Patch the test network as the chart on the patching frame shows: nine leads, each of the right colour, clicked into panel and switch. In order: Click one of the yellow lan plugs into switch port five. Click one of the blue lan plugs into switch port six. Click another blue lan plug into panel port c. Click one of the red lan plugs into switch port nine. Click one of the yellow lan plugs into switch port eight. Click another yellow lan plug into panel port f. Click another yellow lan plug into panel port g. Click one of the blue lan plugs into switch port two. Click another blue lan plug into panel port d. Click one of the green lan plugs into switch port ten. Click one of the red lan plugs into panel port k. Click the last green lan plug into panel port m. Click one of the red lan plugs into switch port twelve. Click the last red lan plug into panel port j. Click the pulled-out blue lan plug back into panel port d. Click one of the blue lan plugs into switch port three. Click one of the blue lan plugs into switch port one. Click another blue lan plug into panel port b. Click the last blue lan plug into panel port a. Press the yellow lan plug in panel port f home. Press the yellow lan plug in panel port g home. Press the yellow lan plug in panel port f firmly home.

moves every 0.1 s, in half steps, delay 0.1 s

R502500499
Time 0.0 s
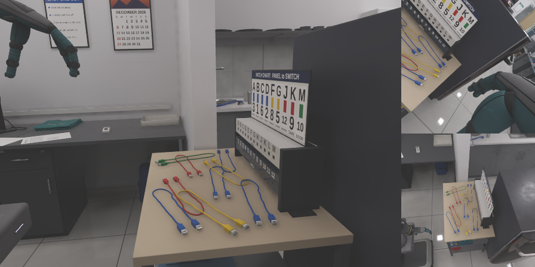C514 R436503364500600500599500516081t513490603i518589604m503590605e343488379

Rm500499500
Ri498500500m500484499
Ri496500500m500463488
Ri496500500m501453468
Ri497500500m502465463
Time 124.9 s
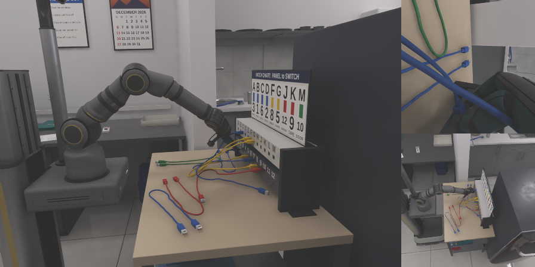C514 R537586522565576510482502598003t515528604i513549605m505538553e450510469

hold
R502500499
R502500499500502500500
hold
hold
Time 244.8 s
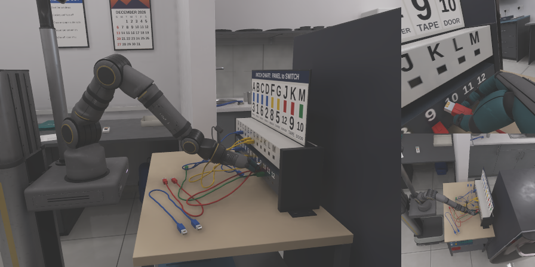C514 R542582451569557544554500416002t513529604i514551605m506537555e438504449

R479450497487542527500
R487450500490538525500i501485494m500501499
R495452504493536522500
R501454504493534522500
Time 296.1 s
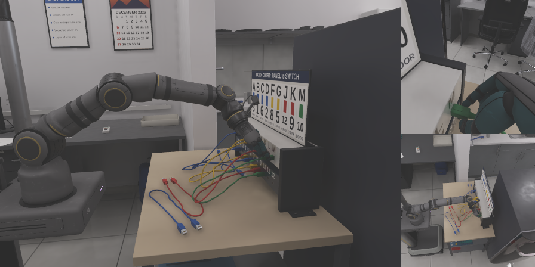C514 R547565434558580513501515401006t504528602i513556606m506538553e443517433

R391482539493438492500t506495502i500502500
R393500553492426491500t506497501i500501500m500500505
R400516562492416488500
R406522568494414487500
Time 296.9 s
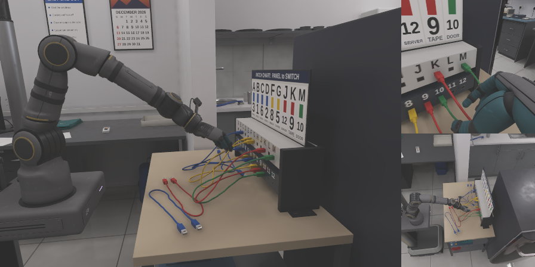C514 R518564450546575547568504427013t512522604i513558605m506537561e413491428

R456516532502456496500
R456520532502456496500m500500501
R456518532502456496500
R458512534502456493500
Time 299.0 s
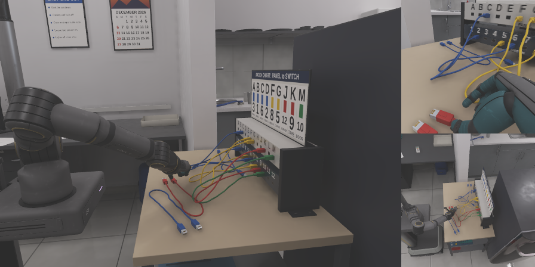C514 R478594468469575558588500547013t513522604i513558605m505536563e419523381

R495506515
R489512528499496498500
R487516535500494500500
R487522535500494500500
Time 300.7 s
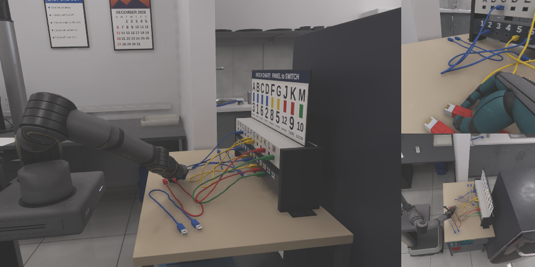C514 R475600475467576557587500550003t513528603i513551604m505536559e424526383

Rt500500501i500500501
Rm500500497
Rt500503499i500497499
Ri500496499m500501499
hold
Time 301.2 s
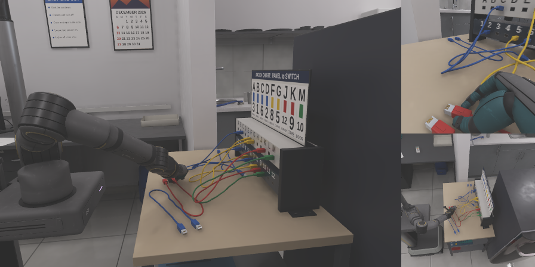C514 R475600474467576557587500550005t513527604i513552605m506536556e424526383

hold
R500498500t501504499i501495499
Rt501505499
Rm500500499
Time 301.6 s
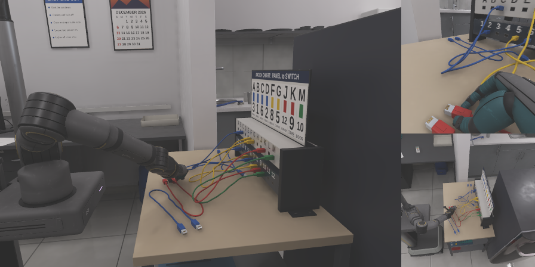C514 R475600474467576557587500550004t513527604i513551605m506537556e424526383

hold
Rt500505499
Ri500494498m500500499
hold
hold
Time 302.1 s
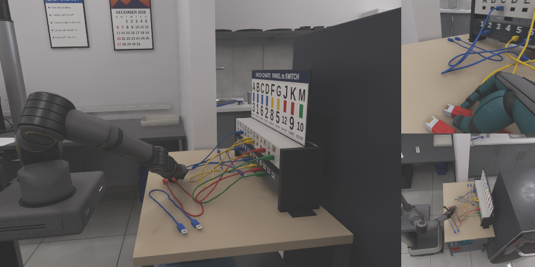C514 R475600474467576557587500550004t513527604i513551605m506537555e424526383

R499482498
R496462493500502500500
R498432473501508502500
R501412452504514502500
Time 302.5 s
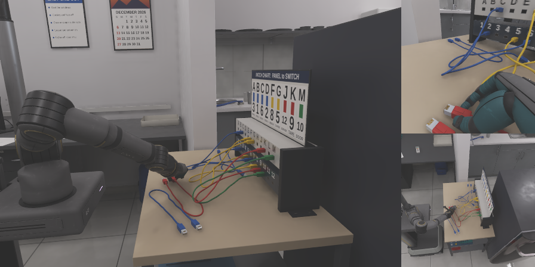C514 R475598474467576557587500550004t513527604i513550605m506537554e423524383

R508404427508520503500
R514404409510526505500t501507498i501493498
R520408398511530506500t501509498i501492498m500501499
R525412394512534505500t501510497i501491497
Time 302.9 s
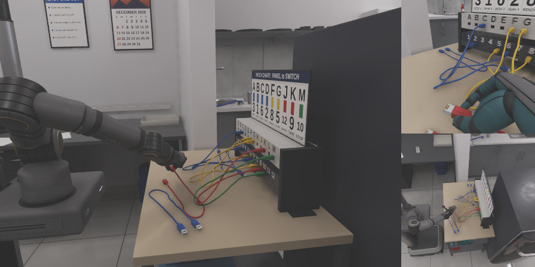C514 R476584465472574562591500541004t513527604i513550605m506537554e410517380

R532420393511542504500t501512497i502489496
R539430398508552501500t501513496i502487495
R544450410504560502500
R548468424500564500500m500500499
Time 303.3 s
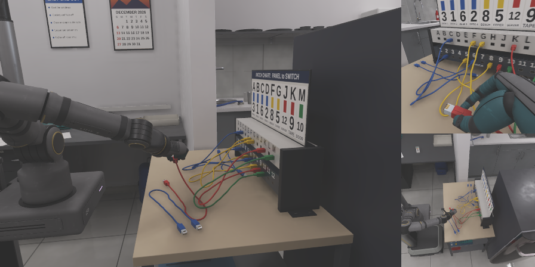C514 R481571448485569571598500521004t513528604i513550605m506538553e395513378

R550482438498566501500
R552490447497568500500
R552494450496568501500t501512496i502489496
R552496453494568500500t501510497i502490497
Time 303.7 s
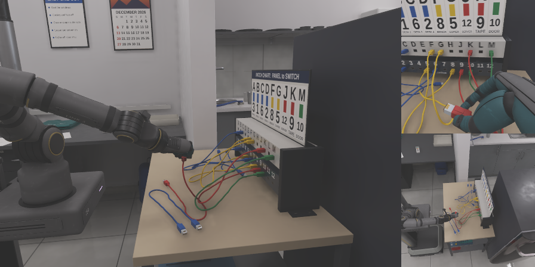C514 R489566437510569571599500485003t513528604i513550605m506538552e389505385

R553496454496568501500t501512496i502488496
R554498456496568501500t501513496i502487495
R553498457496566501500
R551498458496564501500
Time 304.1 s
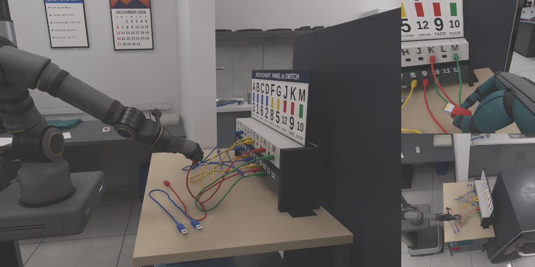C514 R498566430534571562587501451003t513528604i513550605m506538552e392494399

R545494464496558501500
R539490469497550500500
R530486477496538498500
R521488482497526500500
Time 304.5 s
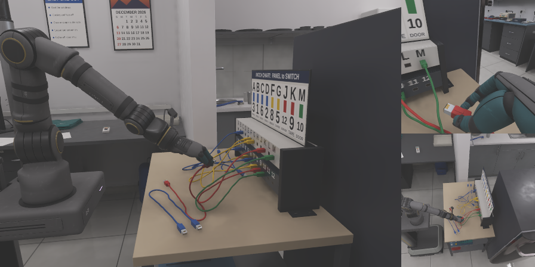C514 R506566423552573545565501424004t513528604i513550605m506538552e400488421

R511494488497516500500t502511496i502490496
Rt501507498i501494498
Rt501505498i501495498m500500501
Rt500505499
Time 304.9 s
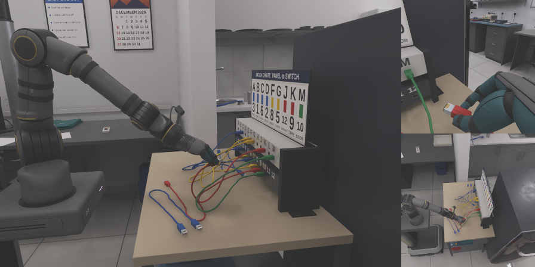C514 R508565421556573539558500418004t514528604i513550605m506538552e401488423

hold
hold
hold
hold
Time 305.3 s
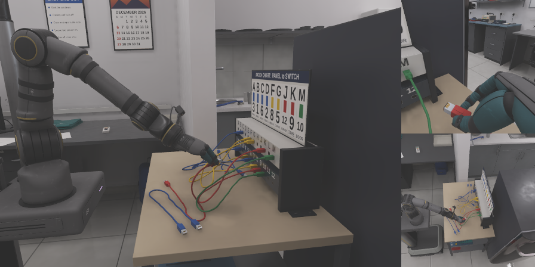C514 R508565421556573539557500418005t513527605i513550605m506538553e401488423

R501500502
hold
hold
hold
hold
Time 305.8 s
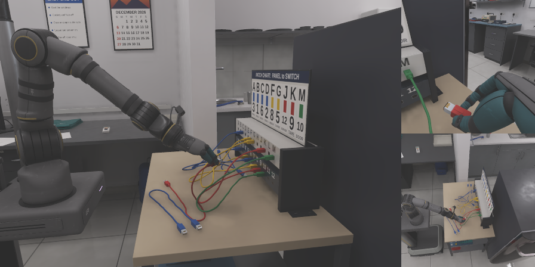C514 R508565421556573539557500418005t513527605i513550605m506538553e401488423

hold
hold
hold
hold
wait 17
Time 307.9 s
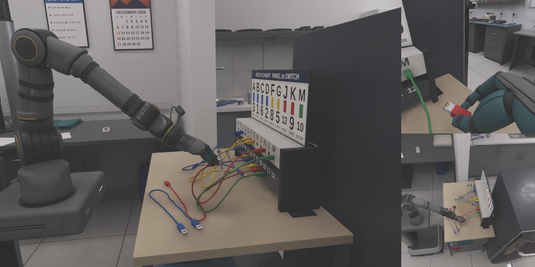C514 R508565421556573539557500418005t513527605i513550605m506538553e401488423

hold
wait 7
Rt499507498i500496499m500499501
hold
hold
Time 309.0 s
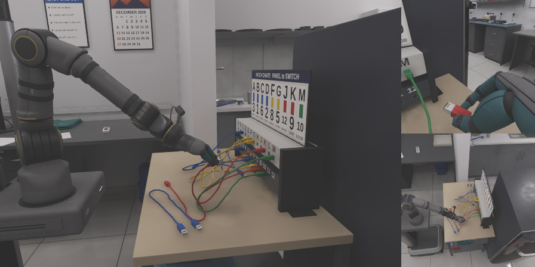C514 R508565421556573539557500418004t513527604i513551605m506537554e401488423

hold
hold
hold
hold
hold
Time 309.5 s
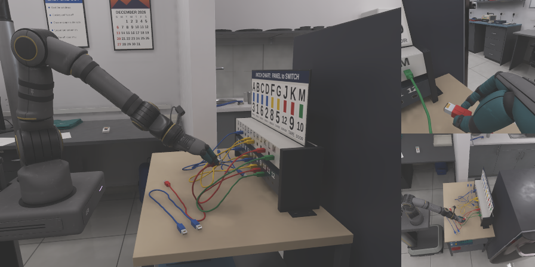C514 R508565421556573539557500418004t513528604i513551605m506537554e401488423

hold
hold
hold
hold
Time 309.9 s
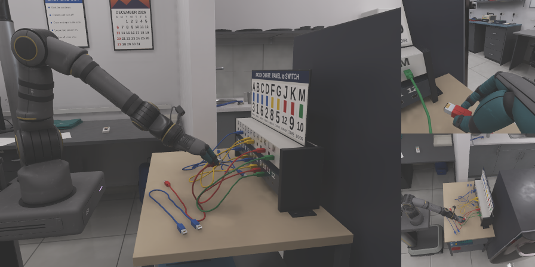C514 R508565421556573539557500418004t513528604i513551605m506537554e401488423

hold
hold
hold
hold
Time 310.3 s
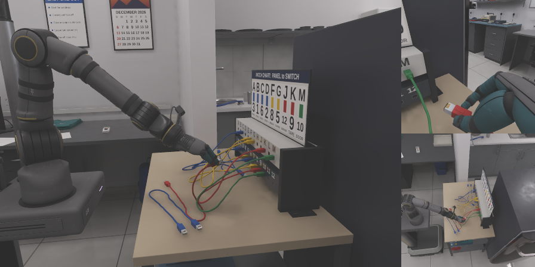C514 R508565421556573539557500418004t513528604i513551605m506537554e401488423

hold
hold
hold
R488492495500508503500
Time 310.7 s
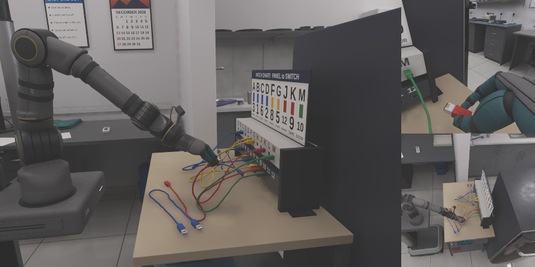C514 R508565421556573539557500418004t513528604i513551605m506537554e401488423

R471484491498518504500
R450470485495532507500
R435462480495542510500
R424458467495550512500t501507498i501493498
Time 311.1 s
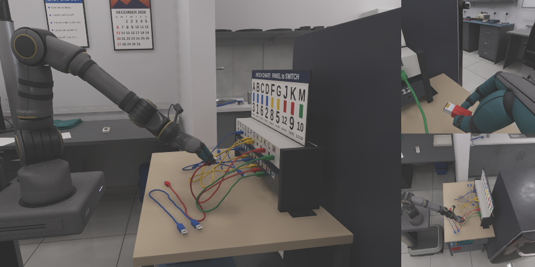C514 R504562419558575532549500413004t512528604i513551605m506537554e395486431

R420458456496556514500t501508497i501491497m500501499
R446476441499544514500t502510497i502490497
R494506423501522510500t501511496i502488496
R545540424500504506500t501512496i502487496
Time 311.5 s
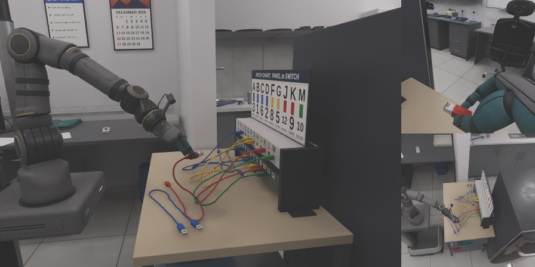C514 R494557413560578516526500403003t513528604i513551605m506538553e387486439

R582564442500496500500t500508498i501492498
R591572474500498497500t500506498i501493498
R588568504500502494500t501508498i502491497
R571556518500506494500t501509497i502490496
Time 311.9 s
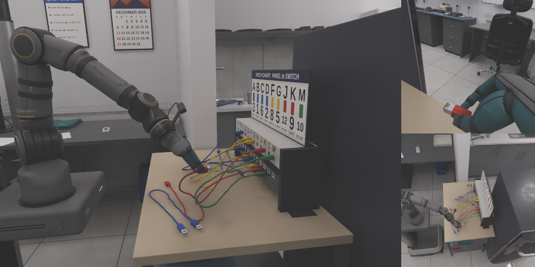C514 R502564403558580515524501403004t513528604i513551605m506538553e400487425

R554542522500508494500t501511497i502489496
R536528517t501513496i502488496
Rt501511496i501489496
Rt500506498i500493498m500500499
